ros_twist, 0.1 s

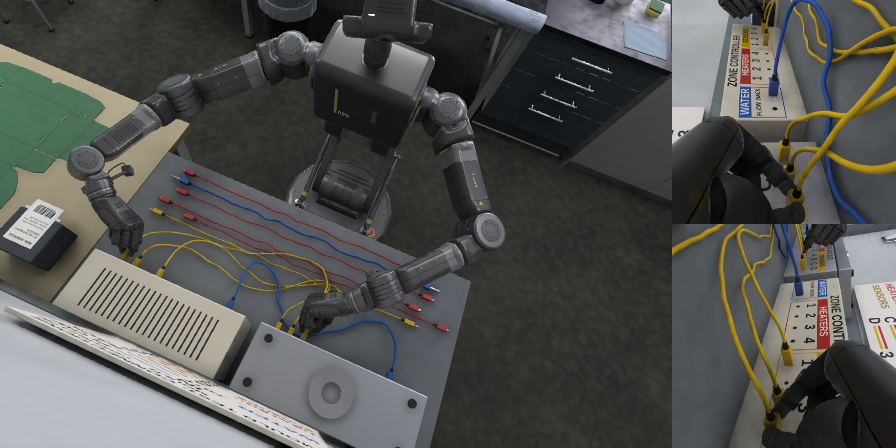R 697 -373 59, 68 15 -72, -3 98 18, 1, tips 16 34 124, 16 57 125, 7 44 66, -10 42 59, -21 41 53. L 691 116 59, 73 -10 -68, -2 99 -17, 1, tips 15 -35 124, 16 -56 125, 7 -45 63, -10 -43 56, -22 -41 51. Base. Camera 819 133 951, -42 -6 -90, -39 91 12

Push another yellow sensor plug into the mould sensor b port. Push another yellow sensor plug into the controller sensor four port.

right_twist: {linear: {x: 0.000, y: 0.000, z: 0.000}, angular: {x: 0.00, y: 0.00, z: 0.00}}
right_gripper: {position: 0.000}
right_thumb: {thumb_x: 0.000, thumb_y: 0.000, thumb_z: 0.000}
right_index: {index_x: 0.000, index_y: 0.000, index_z: 0.000}
right_middle: {middle_x: 0.000, middle_y: 0.000, middle_z: 0.000}
right_ring: {ring_x: 0.000, ring_y: 0.000, ring_z: 0.000}
right_little: {little_x: 0.000, little_y: 0.000, little_z: 0.000}
left_twist: {linear: {x: 0.013, y: -0.001, z: -0.004}, angular: {x: 0.00, y: 0.00, z: 0.00}}
left_gripper: {position: 0.000}
left_thumb: {thumb_x: 0.000, thumb_y: 0.000, thumb_z: 0.000}
left_index: {index_x: 0.000, index_y: 0.000, index_z: 0.000}
left_middle: {middle_x: 0.000, middle_y: 0.000, middle_z: 0.000}
left_ring: {ring_x: 0.000, ring_y: 0.000, ring_z: 0.000}
left_little: {little_x: 0.000, little_y: 0.000, little_z: 0.000}
cmd_vel: {linear: {x: 0.000, y: 0.000}, angular: {z: 0.00}}
